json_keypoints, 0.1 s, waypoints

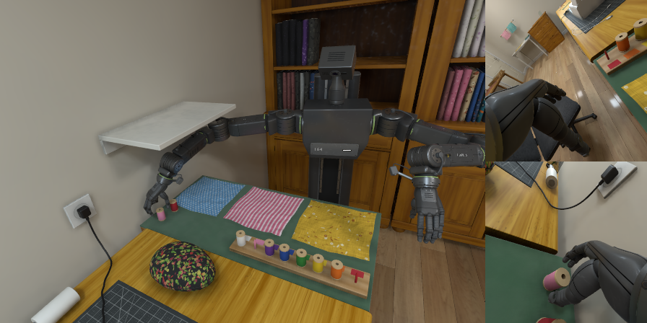R 495 -666 50, 0 0 -100, 76 -65 0, 55, tips 13 5 105, 20 73 105, 5 73 106, -9 34 55, -18 33 50. L 522 223 124, 0 0 -100, -100 0 0, 81, tips 13 10 103, 18 -89 104, 3 -90 105, -11 -90 102, -24 -88 86. Base. Camera 1212 -49 673, -85 -29 -45, -28 96 -9
{"right": {"points": [494.9, -666.6, 169.6, 466.1, -642.1, 49.8, 523.1, -690.4, 49.5], "thumb": [12.9, 5.5, 104.8], "index": [20.2, 72.8, 105.1], "middle": [5.0, 72.7, 105.6], "ring": [-8.6, 33.6, 55.3], "little": [-18.0, 33.1, 49.9]}, "left": {"points": [522.7, 222.7, 244.1, 472.1, 222.8, 124.2, 572.7, 222.9, 124.0], "thumb": [12.7, 10.4, 103.3], "index": [17.7, -89.1, 104.2], "middle": [3.4, -89.6, 105.2], "ring": [-10.5, -90.1, 102.1], "little": [-23.6, -87.9, 85.7]}, "base": [0.0, 0.0, 0.000]}

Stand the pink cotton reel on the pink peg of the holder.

{"right": {"points": [494.7, -667.2, 159.9, 465.9, -642.7, 40.0, 522.9, -691.0, 39.8], "thumb": [13.0, 5.6, 104.8], "index": [20.1, 72.2, 105.7], "middle": [5.0, 72.8, 105.6], "little": [-17.5, 33.4, 49.1]}, "left": {"points": [522.5, 222.9, 244.1, 472.0, 222.9, 124.2, 572.6, 223.0, 124.0]}, "base": [-0.1, 0.4, 0.001]}
